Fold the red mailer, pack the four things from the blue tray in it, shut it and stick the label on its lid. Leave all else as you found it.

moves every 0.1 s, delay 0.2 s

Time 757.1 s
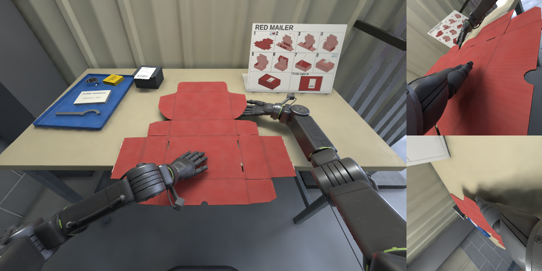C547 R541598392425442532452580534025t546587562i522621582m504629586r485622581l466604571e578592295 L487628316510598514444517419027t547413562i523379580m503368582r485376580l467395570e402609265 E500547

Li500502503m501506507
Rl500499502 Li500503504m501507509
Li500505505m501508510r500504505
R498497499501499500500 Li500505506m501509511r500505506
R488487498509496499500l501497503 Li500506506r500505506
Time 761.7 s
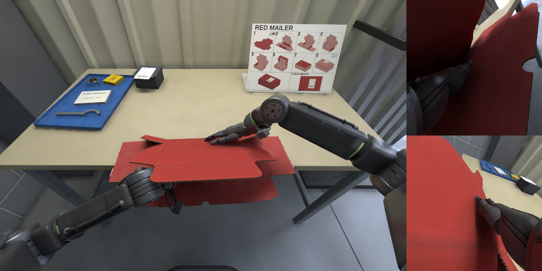C547 R520613333492595470411507546026t548587562i524622578m505630585r485622582l467602573e600576289 L487628316512598517444521420025t547413562i523380581m504371585r485379582l467395570e401610263 E500547

R512494534496509511500t499499502i499498503m499502498
R516497538494512512500t499500501i497503498m499501500 Li499502502m501517515
R523502538495511511500i497504497e494504503 Li499503503
R531506535497508509500t500501498i497503497m500501499e496503501 Li499502502
R541510531501504506500t500501497e497502501 Li499500500r499503503
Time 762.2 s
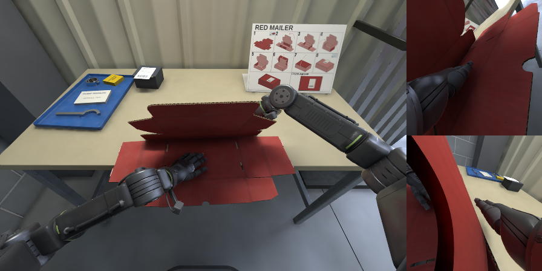C547 R524610347474590465417497556025t546586566i525619583m504627587r485622582l467602573e598577290 L487628316512598517444521420025t547413562i522380582m504371585r486379582l467395570e401610262 E500547

R549513526504500503500t501501497
R554516518507496501500
R556518509509493499500m500501500 Li501500500
R556520502511490498500l500501499e508495496
R554519496512489496500t501500500e513490494
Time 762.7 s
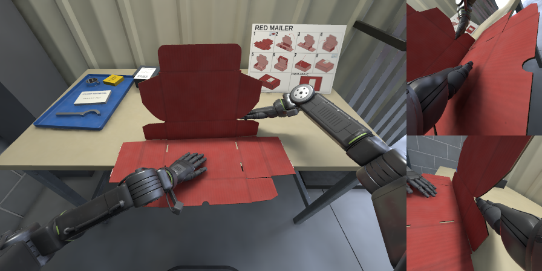C547 R545615360467589469418489557025t546587562i522621581m504628586r485622582l466603573e596579290 L487629316512598517444521420025t547413562i522379581m504371585r485379583l467395570e401610262 E500547

R539513484511492494500t500500501m500500499l500501498e524490483 Lm501517514
R519504470508495493500t499500500m500499500l500502498e533491470
R499493459503501492500
R486483455498507492500l500501499 Lr499501502
R475475455495514490500l500501499 Li500500499m501518515
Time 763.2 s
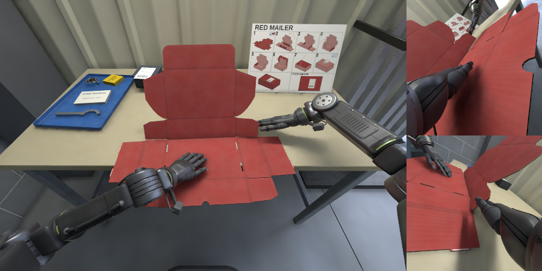C547 R562621353477595480411488544025t546587563i522621581m504628586r485622582l467603572e605576284 L487628316512598517444521420025t547413562i523379581m504371585r485379583l467395570e401610262 E500547

R466472458494519488500
R458474465495522487500i502500501 Li500501500r499501502
R454479472496524487500 Li500500501r499502502
R449486481497525489500
R446491489497525490500i502499501 Lm501519516r500502502
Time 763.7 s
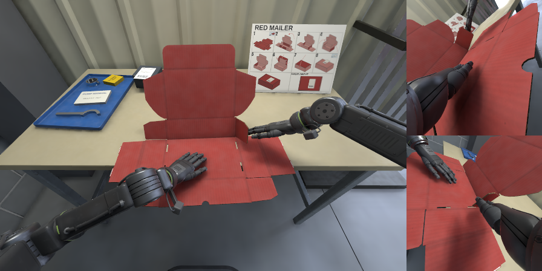C547 R550611335490597478425507566025t546587562i521620582m504628586r485622582l467604570e617567271 L487628316512598517444521420025t547413562i523380581m503371585r485378582l467395570e401610263 E500547

R447499501497521490500i502498501
R453505511497517489500e462497546 Li500499499m502519516r500501501
R467509516498511492500i500502498m500501500e468492536
R481507514498506496500e479492522
R493495499497499499500e493489508 Lr500501500
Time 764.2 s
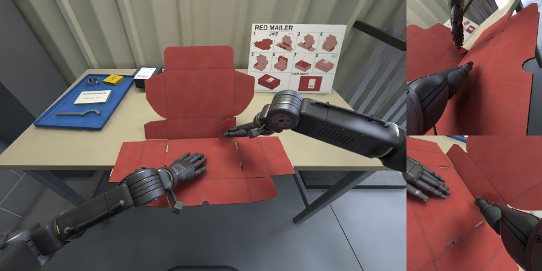C547 R528610334499597476454521586024t546587562i524618583m503628586r485622582l467604570e607566285 L487628316512598517444521420026t547413562i523379581m504371585r485379583l467395570e401610263 E500547

R500484486496493499500m501499501e503481500 Lm501519517
R502484484m501498502e504484498
R501491491498496500500e503492498 Lr500500499
Rm501501499e500497500 Lm501518516r500500499
Lr500500499
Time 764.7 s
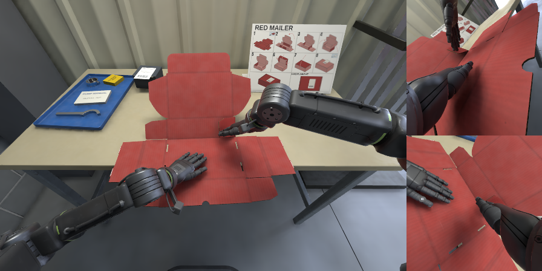C547 R525606332503596472452526584025t546587562i523621581m504628587r485622582l467605570e603559291 L487628316512598518444521420026t547413562i523378580m504371586r485379583l467395570e401610263 E500547

Lm501518515r500500498
Rm500501498 Lm501517515r499500498
Lr499499497
Rm500501498 Lm500518516r499498496
Lr499498495
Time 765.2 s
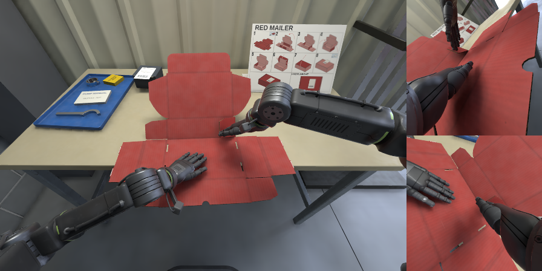C547 R525606331503596471452527583025t546587562i523621581m504629586r485622582l467605570e603559290 L487628316512598517444521420026t547413562i523378580m504371585r485379583l467395570e401610262 E500547

R500500501m500500499 Lm501519516r499497494
Rm499500500 Lr499497494
Rm499501499 Lm501520516r500497494
Lm501519516r500498498
Lm500520516r501500500
Rm500499501
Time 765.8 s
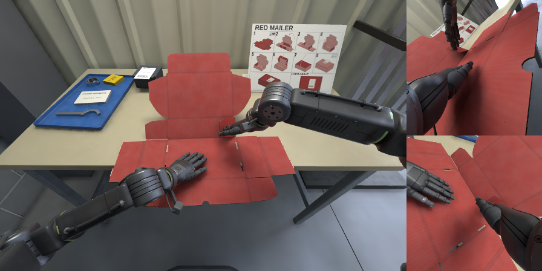C547 R525606332503596471451527583025t546587562i523621581m504629585r485622582l467605570e603559290 L487629316512598517444521420026t547413562i523378580m504370585r484376580l467395570e401610262 E500547

Lm500520517r500502502
R500497500e500497500 L499508499m501521517r500502502e502495504
R500492500m500499502e500492500 Le501491502
R500487500m500499502e500487500 Le502488500
R500483499m500500501e500483500 Lm500521518r500501501e503486497
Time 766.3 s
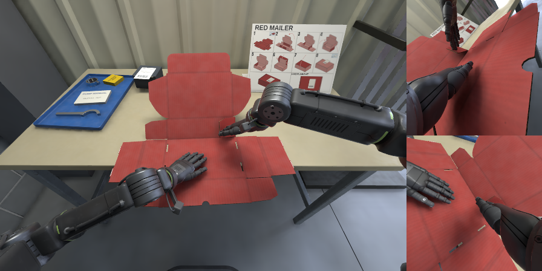C547 R525606332503596471452527583025t546587562i523621581m503628586r485622582l467605570e603559290 L487629316512598517444521420026t547413562i523378580m504371584r485377581l467395570e401610262 E500547

R500481499m500501499e500481500 Le503484496
R500479500e500479500 Lm501522518e504483496
R500478500m500501498e499478500 Lm501521518r500501501e504482496
R500478500e499477500 Le504482496
R500479500e500479500 L499508499e505483497
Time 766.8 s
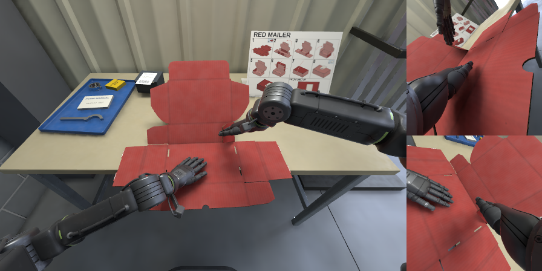C547 R526606332503596471452527583025t546587562i523621581m503628587r485622582l467605570e603559290 L487636316512598517444521420026t547413562i523378580m504371585r485378581l467395570e401611260 E500547

R500481500e500481500 Lr500501501e505485498
R500484500e500485500 Lm500521517r500501502e505488500
R500489500e500490500
R500494500e500494500 Lm500521517r500501501
Lr500500499
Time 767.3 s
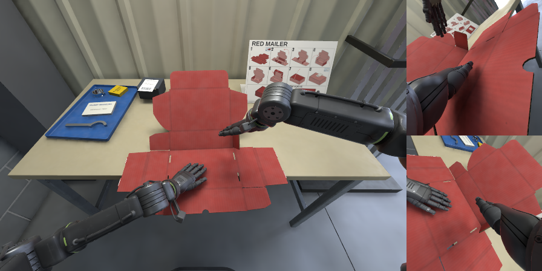C547 R526606332503596471451527583025t546587562i523621581m503629585r485622582l467605570e603559290 L487646317512598517444521420026t547413562i523378580m504371586r485378582l467395570e402613257 E500547

Lr500500499
Lr500500501
Lr500500501
hold
Ri500501498 Lr500500499
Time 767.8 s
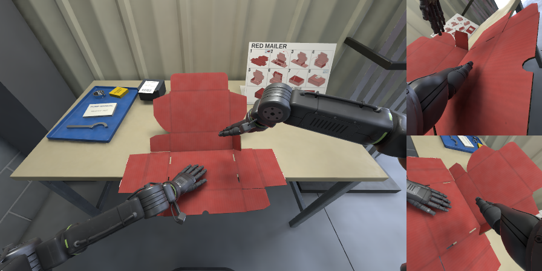C547 R526607332503596471451527583025t546587562i523621581m503629585r485622582l467605570e603559290 L487648317512598518444521420026t547413562i523378580m504371585r485378581l467395570e402613256 E500547

Rt504498501i499500500m500500501 Lr500500499
Rt521480510i498498502m500497503r501499500 Lr500501500
Rt524452524i497496504m500494504r502499500l501500500 Lr500499499
Rt504424533i496494505m500485505r503494503l504500500
Rt466411524i497493504m500486502r503494503l506501499 Lm500521517
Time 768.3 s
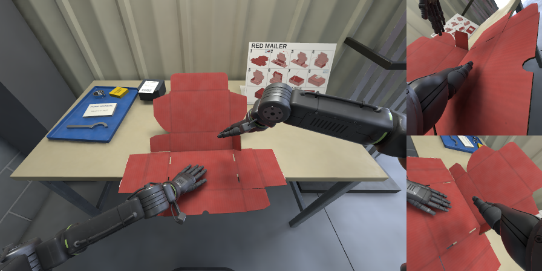C547 R526607332503596471451527583032t559578567i522619584m503627587r485621583l467604570e603559290 L487648317512598518444521420026t547413562i523378580m504371586r485379583l467395570e402613256 E500547

Rt445426506m500492500r503492504l506501499 Lr500500499
Rt457456494m500496499 Lr500499498
Rt477479490
Lr500499499
Rt495497496
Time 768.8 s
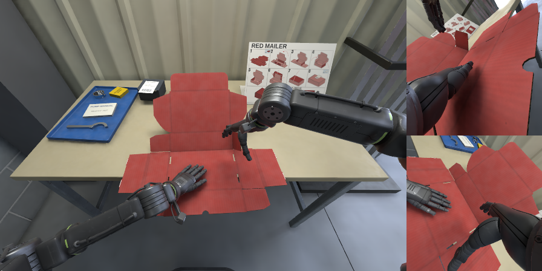C547 R526607332503596471451527583081t519474595i518610590m503612591r490612587l473605570e603559290 L487648317512598518444521420026t547413562i523378580m504371586r485378582l467395570e402613256 E500547

R500503500501496501500t497499498
R502510499504487502500 Lr500499498
R503516499507479503500
R504519499508475504500 Lm500521517
R504520500508475505500 Lr500500499
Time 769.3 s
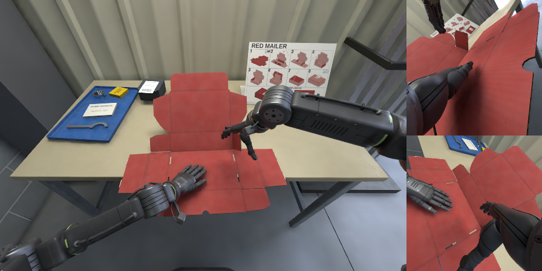C547 R526609332504596474443524579081t512469589i518610589m503611591r490611588l474605570e604560290 L487648316512598518444521420026t547413562i523378580m504371585r485378582l467395570e402613256 E500547

R504521500508475505500
R504521500508474505500 Lm501521516
R504521500508474504500
R504520501508474504500
R504520501508474504500 Lm500521517r500499498
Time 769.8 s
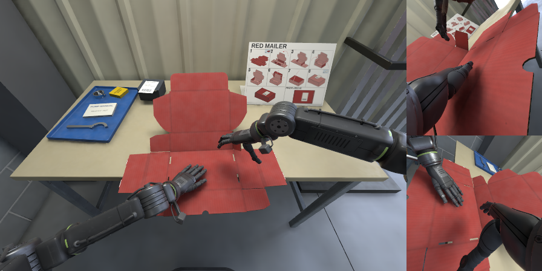C547 R528618332505599489415510551081t512469588i518610589m503611591r490611588l474605570e607566285 L487648317512598518444521420026t547413562i523378580m504371586r485379583l467395570e402613256 E500547

R503522502507477504500 Lm500522517r500499498
R503526503506482503500 Lr500499498
R501531504504488502500e495511502 Lr500499497
R500535505e492513504 Lr500499497
R500533506 Lr500499496
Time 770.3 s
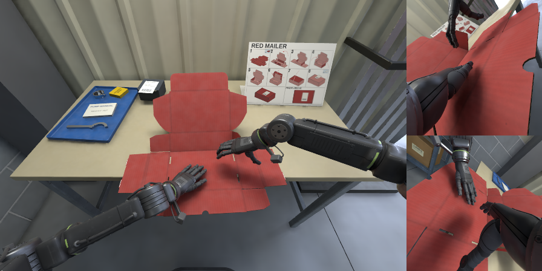C547 R529629334501600500402501519081t512469588i518610589m503611591r490611588l474605570e607572284 L487648317512598518444521420026t547413562i523378580m504372585r485379583l467395570e402613256 E500547

R500526503 Lm501522518r500498495
R500518501 Lr500498495
R500514500 Lr500501501
R500511500 Lm500521518r500500501
hold
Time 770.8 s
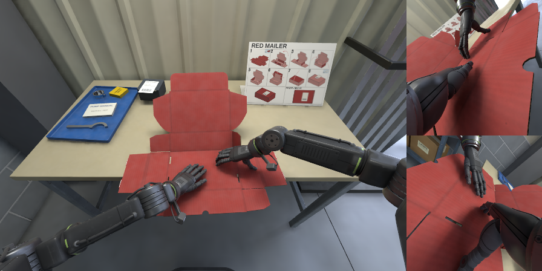C547 R529641335500600501401500516081t512469588i518610589m503611590r490611588l474605570e604577285 L487648317512598517444521420026t547413562i523378580m504371585r485376578l467395570e402613256 E500547

Rm499498503 Lm501522518r500501502
Rt501500501 Lm501522518
hold
Ri499499501m499497504
L488503501494502503500
Rm499496504 L465494503491505502500
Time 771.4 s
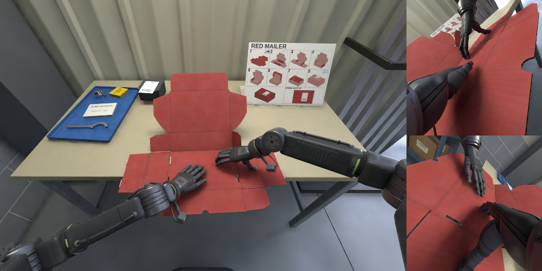C547 R529642336499600502401499516081t512468588i518611589m504612589r490611588l474605570e604578285 L487648317512598517444521420026t547413562i523378580m503371585r485378581l467395570e402613257 E500547

Rt501501501i500499501m499496504 L444485505488508501500
L432479506487510500500m498521516
Ri500498501m499495505 L430477506487510499500m497519513
L430474508488510499500m497513508
Rm498495505 L431474510489509498500m497507504
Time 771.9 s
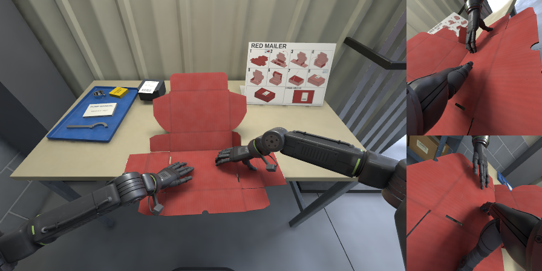C547 R529642336499600502401499516081t513468588i518610590m504612589r490611588l474605570e604578285 L471643317513599507437514424021t547413562i523378580m507381596r485378581l467395570e387599257 E500547

L432475514490510498500m498490493
Rt500501502 L435481523492511498500m499483488
Rm498494504 L439489537494512499500m500483488
Rt500501502i499500500 L444498548496513499500m500491493
Ri500501500 L448503554498514500500m500493493
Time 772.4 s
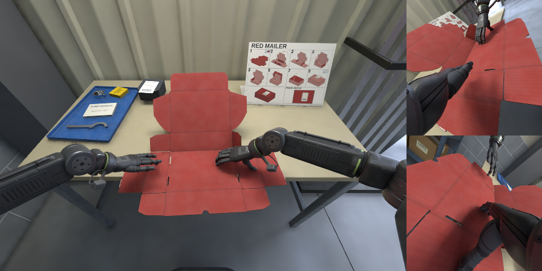C547 R529641336498600503401498516081t513468588i518609590m504612590r490611588l474605570e604578284 L441633322514598489425504434019t547413562i523378580m503385598r485378581l467395570e375576253 E500547

L456507558501515500500
Rm498494505 L470514563505516499500m500496496
L490519562508516497500e551507568
Rm497493505 L515519551508514496500e550499560
Rt499502501 L529514530506509496500
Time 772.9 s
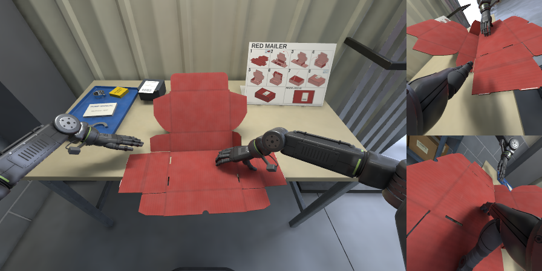C547 R529641336499600503401499516081t513468589i517610590m504612590r490611588l474605570e604578284 L418635346514598485412505452026t547413562i523378580m503372586r485378581l467395570e386584272 E500547

L532509499500500497500m500500499
L528504472495492498500
L525497454492487499500i500501501m501500500
Rm497492505 L526488449491484501500
Rt499502502 L531477452491481505500
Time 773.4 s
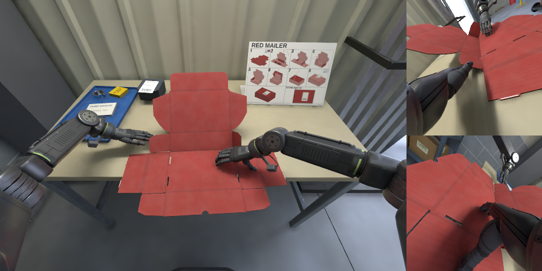C547 R529641335498600502401498515081t513468588i517610590m504612590r490611588l474605570e604578284 L428641355519597487409512460026t547413562i522378580m503371586r485378581l467395570e395586282 E500547

L537471457491479508500i501500499
L543471464492478511500i501500500e483474488
L549476472494476512500m499500500
L554483481496475512500i503500500
Rt500502503m497492506 L556490491497475512500
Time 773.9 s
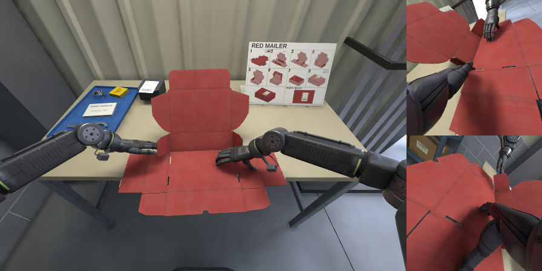C547 R529641336498600502401498515081t512468588i517610590m503611590r490611588l474605570e604578284 L443632334514597479425496434025t547413562i521380582m504371586r485378581l467395570e381578267 E500547

L555498502497477512500i502500499
L548505511498481511500
Rm497491506 L533509515498487507500i499499499m502500500
L518510514498493503500m502500499
L507506509499497501500i499500500
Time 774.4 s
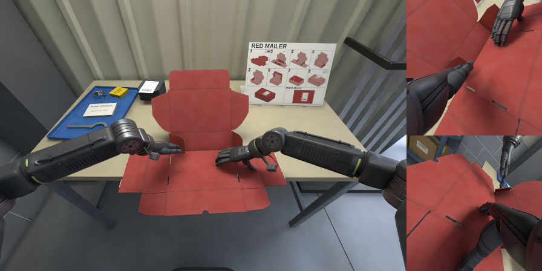C547 R529641336499600503401498515081t513468589i517610590m503612591r490611588l474605570e604578284 L466628331503597477457480412025t547413562i524380581m502372586r485378581l467395570e391581281 E500547

Rt499503502 Lm501499498
Rm497490505 L500501501m501499499
hold
hold
hold
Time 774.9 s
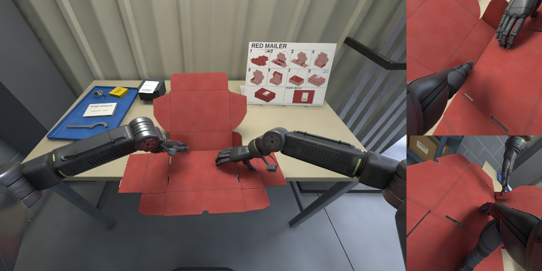C547 R529641336498600503401498515081t513468588i517610590m503611591r490611588l474605570e604578284 L471630335501597475463477410025t547413562i523380581m504372585r485378581l467395570e397583285 E500547

hold
Rm497490506 L499501501m499500500
hold
Rt500503503
Ri500499499
Rm498489506
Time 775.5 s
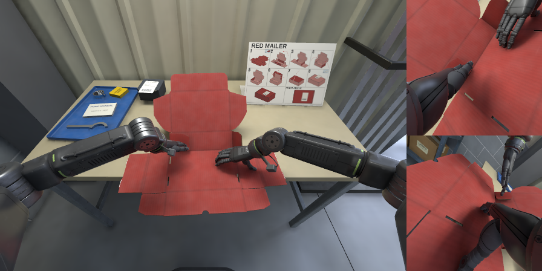C547 R529641336498600503401498515081t513468588i517610590m503611590r490611588l474605570e604578284 L471631335501597475463478410025t547413562i523380581m504371585r485378581l467395570e397583285 E500547

Lm499500500
Rt500503504m498489507 L500500499
Ri500501501 L495495484500503500500m498500500
L489490465502507499500
L482487454504515497500
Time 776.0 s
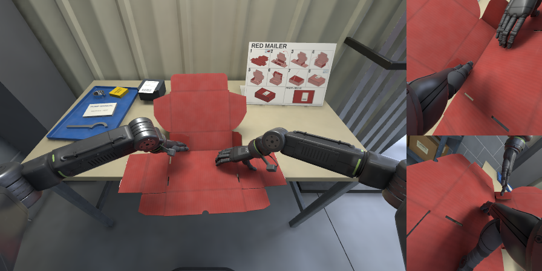C547 R529641336499600503401498515081t513468589i518609589m503611590r490611588l474605570e604578284 L471630334501597475463478410025t547413562i523380581m504371585r485378581l467395570e397583285 E500547

Rt499504503 L478489452505522496500
L477494461506526496500m501500500
Rm497488507 L478499470507527496500
Rm497488506 L480502478508528496500
L481503481508528495500
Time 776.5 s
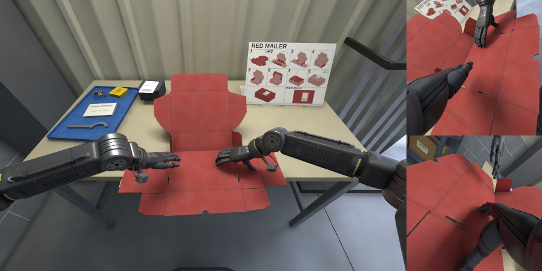C547 R529641336498600503401498515081t513469589i517610590m503611591r490611588l474605570e604578284 L462626316500599484438487423025t547413562i523380581m503371585r485378581l467395570e383578271 E500547

L486506480508527494500
L491509478508527493500
L496511477508527492500
L499512477508526492500
L504514472506523493500
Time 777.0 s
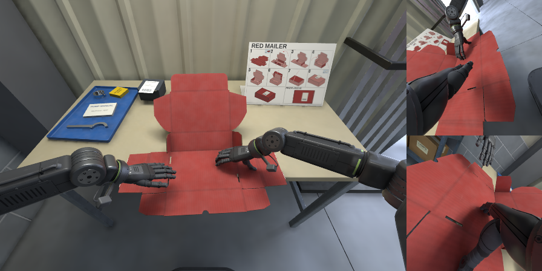C547 R529641336498600503401498515081t513468588i517610590m503611591r490611588l474605570e604578284 L456629307504600497410502456025t547413562i523380581m503371585r485378581l467395570e375572257 E500547

L510517464504519494500
L516520457502515494500
L519522453501511494500
Rm498488507 L520525451500507494500
L522529450500503493500
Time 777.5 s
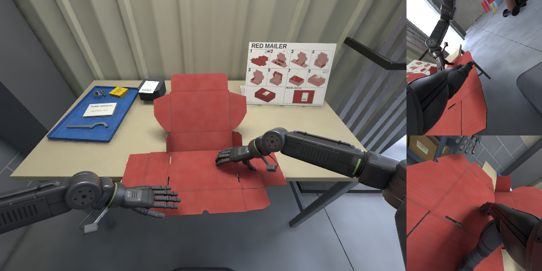C547 R529641336498600503401498515081t512468588i517610590m503611590r490611588l474605570e604578284 L460636291514599502402515487025t547413562i523380581m503371585r485378581l467395570e373571251 E500547

L521538461500500494500e506521499
L518547477500498496500
L514543499500496498500
L511530515500495500500
L510510527501494501500
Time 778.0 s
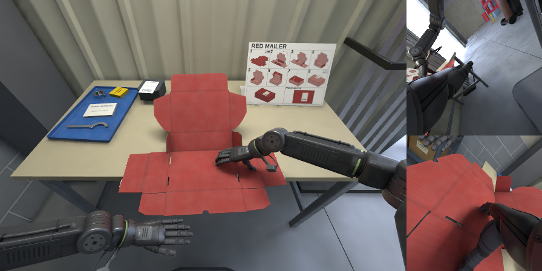C547 R529642336498600503401498515081t512469589i517610590m503611591r490611588l474605570e604578285 L469653275523597503403523489025t547413562i523380581m503371585r485378581l467395570e375580250 E500547

Rt501504504m498487506 L509494531502494502500
L510478528504496503500
Rt500505504m501487506 L510465523507499505500l500501501
Rm502487506 L511458526510503506500
Rm504488507 L510457532513507507500
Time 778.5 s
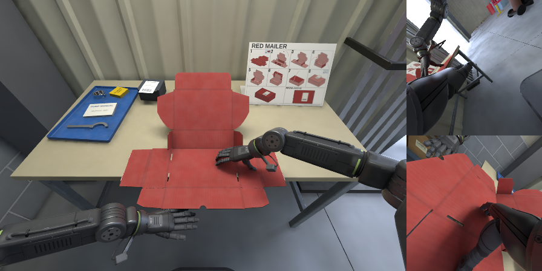C547 R529642336499600503401498516081t514468589i517610590m498611590r488611588l474605570e604578284 L474654285520598507404521483025t547413562i523380581m503371585r485378581l467395570e380587253 E500547

Rm505487507 L508460540515509508500l499500500
Rm506487507 L506465544515509509500l499501500
Rt498505505m506487507 L504470546513506510500l498500499
Rm505487507 L503476546511503510500l497500499
Rm506487507 L503485541506497510500l496499498
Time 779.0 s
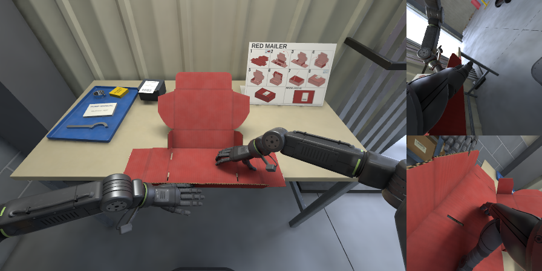C547 R529642336499600503401498517081t514468588i518610590m499611590r489611588l474605570e604578284 L477637302510596526401512496025t547413562i523380581m503371585r485378581l470399574e382586261 E500547

L504494534500490510500
Rt497505504m507486507 L504502524494485508500l495501500
L505507513490482505500r497501501l498500500
Rm507486507 L504513504489483503500r497500501l500500501
Rm508486507 L504518499491485501500
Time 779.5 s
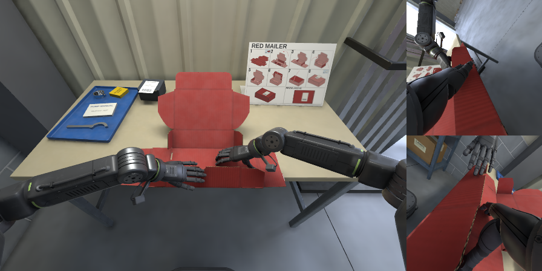C547 R529642336499600503402499517081t514469589i518610590m499611590r489611588l474605570e604578284 L477633317494596528401497487025t547413562i523380581m503371585r490378581l466398572e389587273 E500547

Rt497505504m508486507 L502517498494489501500r496502502l501499500
Rm509486507 L501513499496494502500r493503503
Lm499503505r492504506
Rm509486507 Lm499504506r494507509l501501501
Lm498504505r494508510l502502502
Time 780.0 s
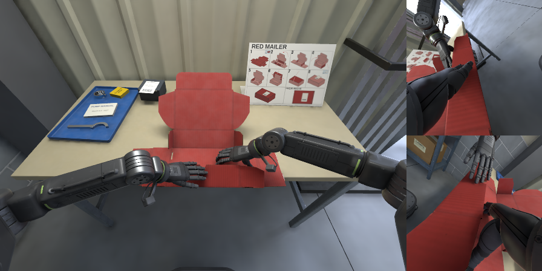C547 R529642337499600503402498517081t512469589i518610590m502611591r490611588l474605570e604578285 L479636317492598519404498471027t547413562i523380581m505368581r489373575l466396571e392591275 E500547

L500507503m498504505r493506508
L497501508498504505500m498504505r493507508l502500500
Rt499504503 L493493513500511506500m498505506r492508509l502500500
L491489513504515505500m497505505r492508509l501500500
Rm505486506 L489488508507515503500m497504504r491509509
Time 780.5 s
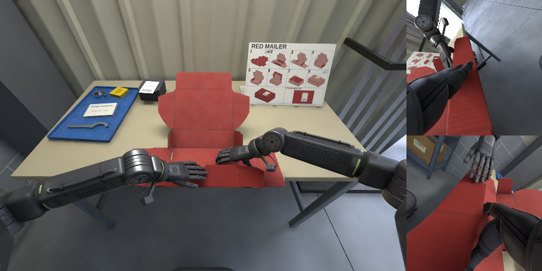C547 R529641337499600503402498518081t512469589i518610590m505611591r490611588l474605570e604578285 L478636318493598520403498476026t547413562i523380581m505370584r489375578l467397572e391591274 E500547

L487485495504511499500m496502501r495508508l499500500
L483478483498505497500m497501500
Rm503487507 L478473472491499494500m500497497r497505505
L473472465485495494500m501496495r498504503
Rm502487507 L465480463484497496500m501496495r504497497
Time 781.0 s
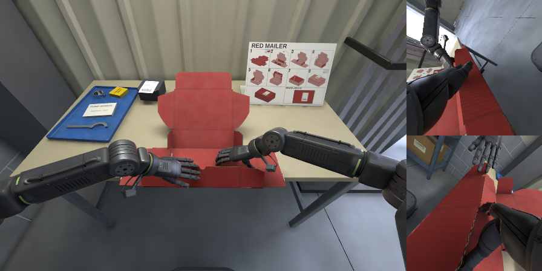C547 R529641336498600503402498517081t513469589i518610590m506610591r490611588l474605570e604578284 L473627316499597526400500494022t547413562i523380581m502377592r480383587l467397571e386584272 E500547

L458491465486502499500m501497496r506494495
Rt497505504m502487507 L452500467488505500500r505493494
Rm502487507 L451504468489507501500m500497496
L450510473492506503500r501498497
Rm501488507 L450517480495505506500
